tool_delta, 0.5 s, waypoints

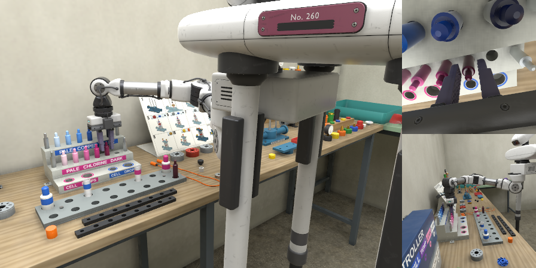R -353 350 1038, 0 100 0, 77 0 63, 26. Base. Camera 1292, 0 28 96, 100 0 0

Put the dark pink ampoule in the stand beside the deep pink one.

R455525432500500500508 B500500500
